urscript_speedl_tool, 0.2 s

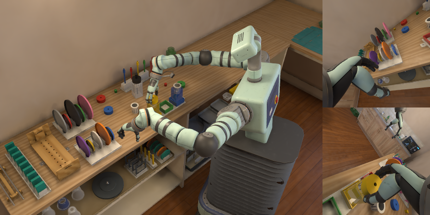R -45 1224 1391, 0 100 0, -51 0 -86, 52, tips 12 5 104, 20 69 105, 6 70 105. L -144 1160 1049, 0 100 0, 94 0 -34, 60, tips 13 -3 104, 20 -75 105, 6 -76 105. Base. Camera 1361, 0 68 73, 100 0 0

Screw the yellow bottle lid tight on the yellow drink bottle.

speedl(in_tool([0.003, -0.005, 0.002, 0.01, 0.01, 1.91]), a=5) # right
rq_move(146) # right
set_thumb([0.003, 0.072, -0.005]) # right
set_index([-0.004, -0.041, 0.000]) # right
set_middle([0.000, -0.035, -0.007]) # right
speedl(in_tool([0.002, 0.000, -0.001, 0.00, 0.00, 0.00]), a=5) # left
rq_move(64) # left
set_thumb([0.000, 0.000, 0.000]) # left
set_index([0.000, 0.000, 0.000]) # left
set_middle([0.000, 0.000, 0.000]) # left
set_base([0.000, 0.000, 0.00])
